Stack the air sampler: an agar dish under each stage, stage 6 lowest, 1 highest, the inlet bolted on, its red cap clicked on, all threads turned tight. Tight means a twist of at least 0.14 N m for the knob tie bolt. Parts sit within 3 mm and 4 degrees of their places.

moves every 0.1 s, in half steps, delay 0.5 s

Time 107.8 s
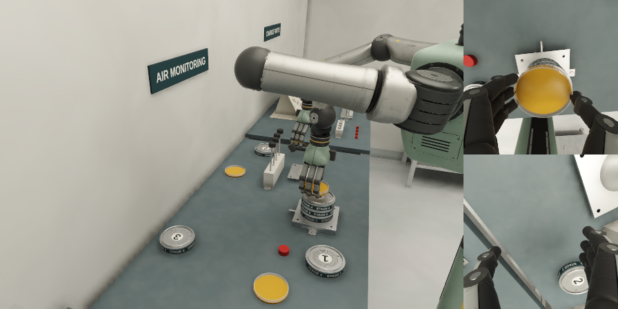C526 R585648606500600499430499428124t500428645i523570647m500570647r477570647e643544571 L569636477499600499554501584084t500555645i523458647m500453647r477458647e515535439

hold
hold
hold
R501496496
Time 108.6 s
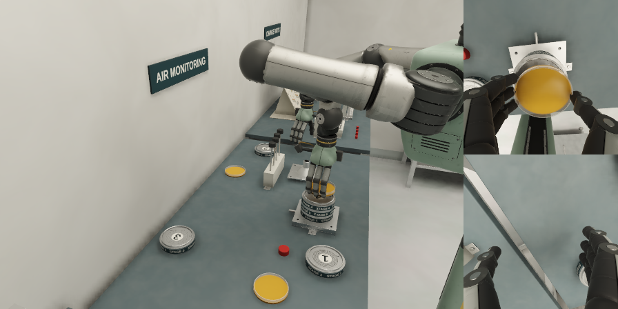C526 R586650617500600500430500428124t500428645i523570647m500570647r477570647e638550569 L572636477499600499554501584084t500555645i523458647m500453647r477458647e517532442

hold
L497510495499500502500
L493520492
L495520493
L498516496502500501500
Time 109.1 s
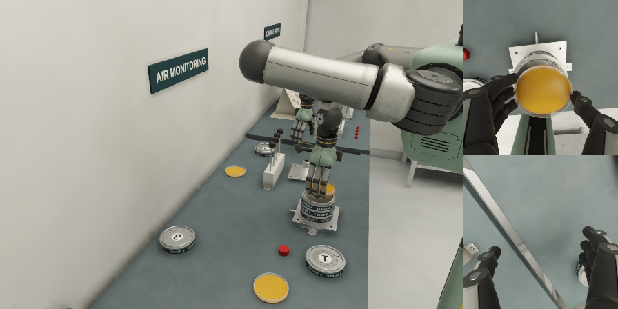C526 R586650616500600500430500428124t500428645i523570647m500570647r477570647e638550569 L572636477499600499554501584084t500555645i523458647m500453647r477458647e517532442

L500512497
L501510498
L501506498
L500504497
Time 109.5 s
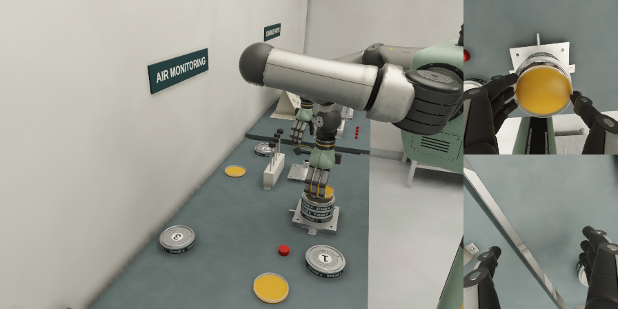C526 R586650616500600500430500428124t500428645i523570647m500570647r477570647e638550569 L571640476499600499554502584084t500555645i523458647m500453647r477458647e516535442

L501502496
hold
hold
L501502498
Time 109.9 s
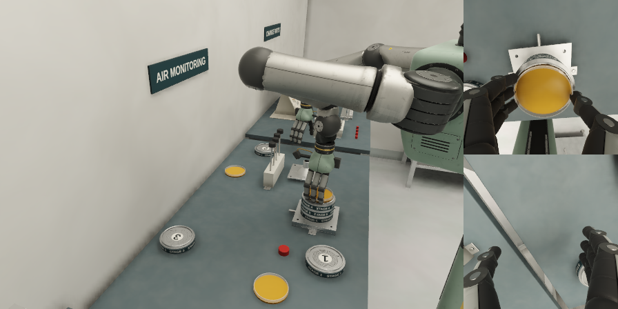C526 R586650616500600500430500428124t500428645i523570647m500570647r477570647e638550569 L570642476498600499554501584084t500555645i523458647m500453647r477458647e516537442

Lt500490501i500503500m500508500r500505500
L501500498t500497500i500501500m500503500r500502500
Lt500501500i500499500m500499500r500499500
hold
Lt500501500i500499500m500499500r500499500
L501498498i500499500m500499500r500499500
L501496498t500503500i500496500m500497500r500497500
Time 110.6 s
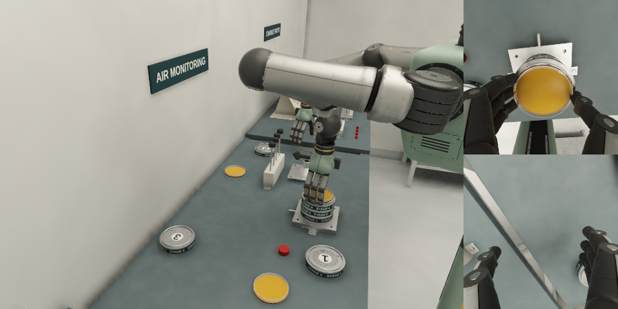C526 R586650616500600500430500428124t500428645i523570647m500570647r477570647e638550569 L571642476498600499554501584085t500556644i523458647m500453647r477457647e516537442

L500490497t500505500i500491500m500493500r500490500
L501484498t500506500i500486500m500491500r500487500
L501476498t500508500i500485500m500489500r500485500
L498472496t500509501i500486500m500488500r500487500
L481472492500496500500t500510501i500488500m500488500r500488500
L457474486500490500500t500511500i500488500m500490500r500488500
L432480479500486500500t500506501i500489500m500491500r500489500
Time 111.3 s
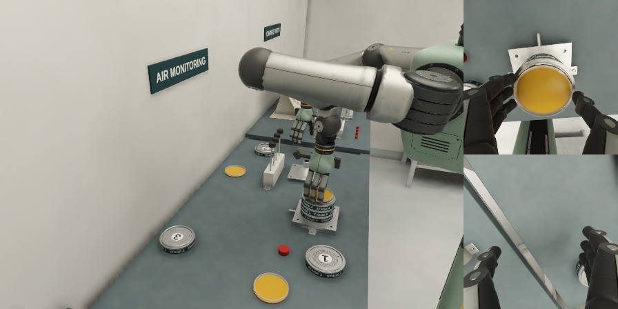C526 R586650616500600500430500428124t500428645i523570647m500570647r477570647e638550569 L570641476498600499554501584094t500560644i523452647m500447647r477451647e516536442

L413486471500482500500t500504500e473488403
L403490468500480500500e478492400
L401494469500480500500e484500405
L401498469500480500500e489506409
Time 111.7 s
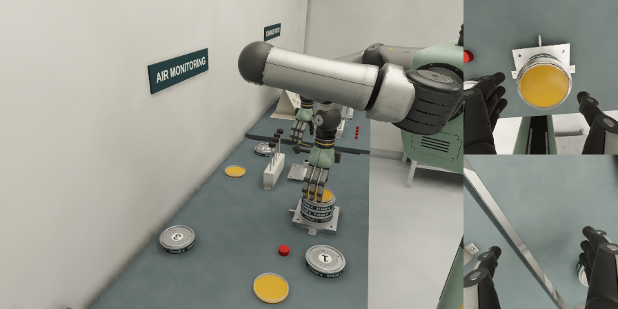C526 R586650616500600500430500428124t500428645i523570647m500570647r477570647e638550569 L568636475498600499552501585119t500570645i523435647m500433647r477435647e514532435

L403502470500482500500e495508421
L399506469502480501500e500510430
L400510471502480501500
L401516469500480500500
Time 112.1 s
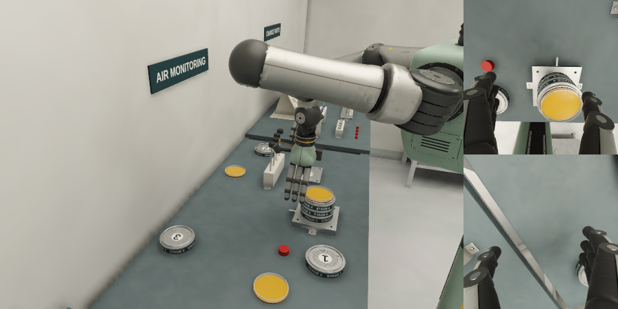C526 R586650616500600500430500428124t500428645i523570647m500570647r477570647e638550569 L548633470499600499540501592126t500575645i523425647m500426647r477425647e510530414

L403520470499480502500
R503498497 L405524472500480503500
L405526474500480503500
L403528473500480503500
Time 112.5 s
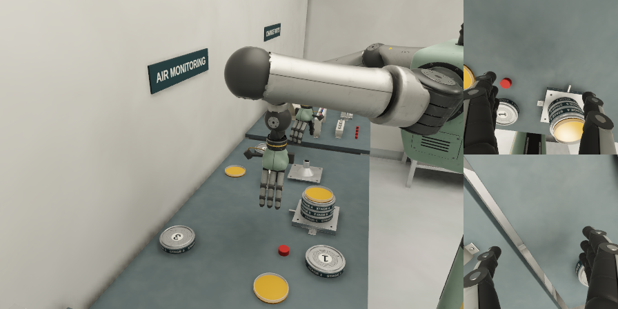C526 R586650616500600500430500428124t500428645i523570647m500570647r477570647e638550569 L527634464499600500526501596126t500576645i523426647m500426647r477426647e509532398

L405530474502480501500e498512506
L406526476502480501500e496512517
L404524476500480503500e495526519
L402524478500480503500e494534526
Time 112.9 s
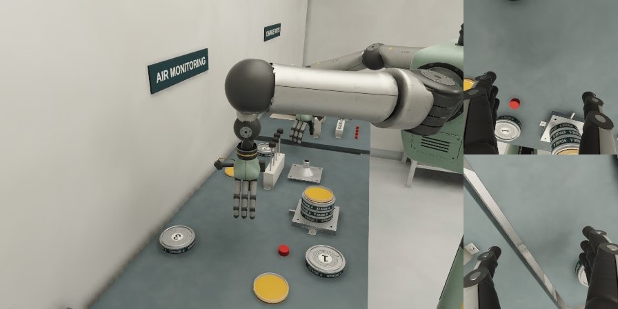C526 R586650616500600500430500428124t500428645i523570647m500570647r477570647e638550569 L506639458500600500512500599126t500576645i523426647m500426647r477426647e510536391

L407522479502480501500e494526533
L415518480502482501500
L429516483500484503500
L447510486499488502500
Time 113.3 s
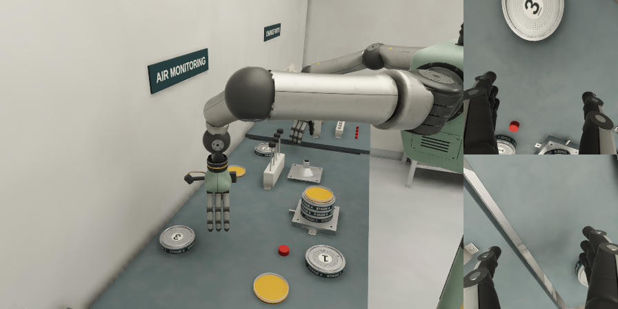C526 R586650616500600500430500428124t500428645i523570647m500570647r477570647e638549569 L484645454500600500496500600126t500576645i523426647m500426647r477426647e509540392

L466504491499492502500
L483500496
hold
hold
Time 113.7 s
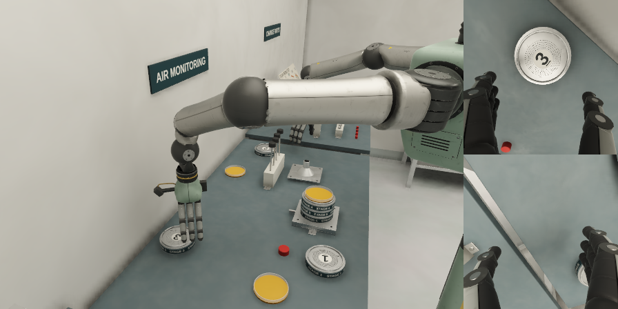C526 R585650616500600500430500428124t500428645i523570647m500570647r477570647e638549569 L465651450500600500482500598126t500576645i523426647m500426647r477426647e508545399

hold
hold
L503498500
hold
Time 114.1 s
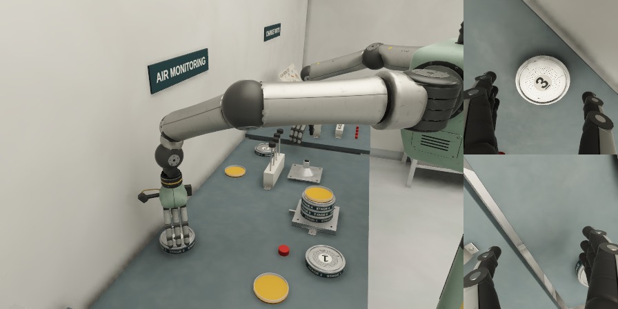C526 R586650616500600500430500428124t500428645i523570647m500570647r477570647e638549569 L458652448500600500477500597126t500576645i523426647m500426647r477426647e508546403

L506498499
hold
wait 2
L502520504t500497500i500504500m500504500r500504500
L501542506t500493500i500507500m500507500r500507500
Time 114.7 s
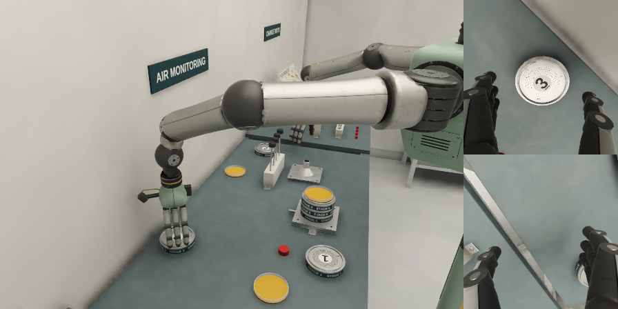C526 R586650616500600500430500428124t500428645i523570647m500570647r477570647e638549569 L458652448500600500477500597126t500576645i523426647m500426647r477426647e508546402

L502548504t500490500i500510500m500510500r500510500
L502540501t500489499i500510499m500510499r500510499
L504526498t500491499i500510499m500510499r500510499
L503514497t500493499i500510499m500510499r500510499
Lt500494500i500510500m500499500r500510500
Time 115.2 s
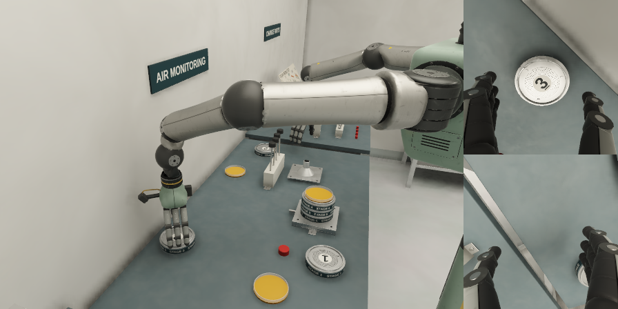C526 R586650616500600500430500428124t500428645i523570647m500570647r477570647e638549569 L458655449500600500477500597126t500574645i523428647m500428647r477428647e508549405

L503502500t500506500i500511500r500511500
L503500500t500502501i500501500m500503501r500501500
Lt500493502i500503501m500509501r500503501
Lt500480503i500503501m500513501r500503501
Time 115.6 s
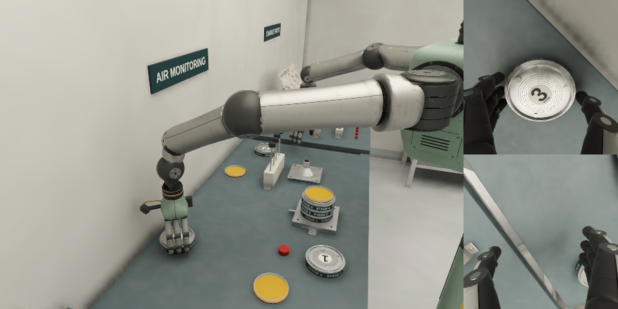C526 R586650616500600500430500428124t500428645i523570647m500570647r477570647e638549569 L458664449500600500477500597105t500562645i523441647m500440646r477441647e508553407

Lt500476502i500507501m500512501r500508501
Li500508501m500512501
L504496498t500477501i500511500m500515501r500512500
L512486502i500512500m500516501
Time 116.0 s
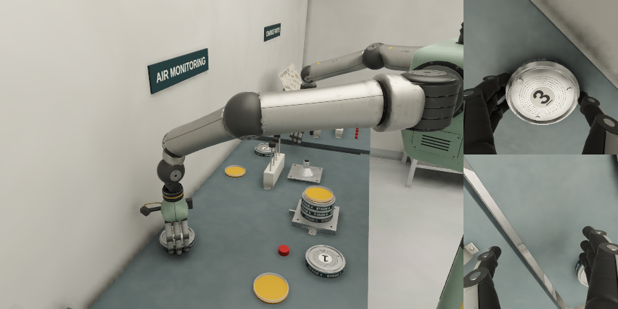C526 R586650616500600500430500428124t500428645i523570647m500570647r477570647e638549569 L458664449500600500477500597108t500566645i523447646m500440647r477447646e508553407

L522476505
L544468510500500500500t500478501i500511500
L566464514
L583458518
L593458521
